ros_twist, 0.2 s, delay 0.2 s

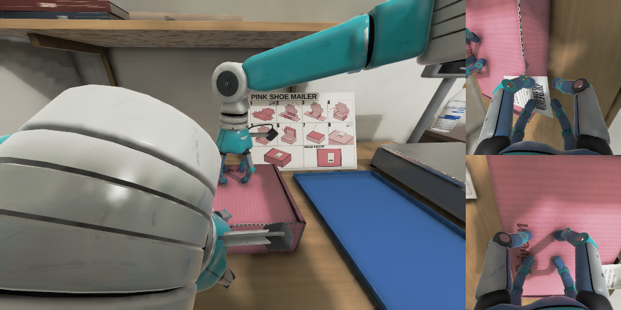R 495 -23 107, 1 0 -100, -71 70 0, 51, tips 0 -32 123, 32 0 123, 0 32 123, -32 0 123. L 309 34 106, 48 -1 -88, -62 -71 -33, 39, tips 0 26 123, 26 0 123, 0 -26 123, -25 0 123. Base. Head -3 29. Camera 167 -5 341, 88 -4 -48, -5 -100 0

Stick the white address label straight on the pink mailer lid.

right_twist: {linear: {x: 0.002, y: -0.002, z: 0.000}, angular: {x: 0.00, y: 0.00, z: 0.00}}
right_gripper: {position: 0.051}
right_thumb: {thumb_x: 0.000, thumb_y: 0.000, thumb_z: 0.000}
right_index: {index_x: 0.000, index_y: 0.000, index_z: 0.000}
right_middle: {middle_x: 0.000, middle_y: 0.000, middle_z: 0.000}
right_ring: {ring_x: 0.000, ring_y: 0.000, ring_z: 0.000}
left_twist: {linear: {x: 0.014, y: 0.011, z: 0.001}, angular: {x: -0.01, y: -0.14, z: 0.00}}
left_gripper: {position: 0.040}
left_thumb: {thumb_x: 0.000, thumb_y: 0.000, thumb_z: 0.000}
left_index: {index_x: 0.000, index_y: 0.000, index_z: 0.000}
left_middle: {middle_x: 0.000, middle_y: 0.000, middle_z: 0.000}
left_ring: {ring_x: 0.000, ring_y: 0.000, ring_z: 0.000}
cmd_vel: {linear: {x: 0.000, y: 0.000}, angular: {z: 0.00}}
head: {pan: 0.00, tilt: 0.00}
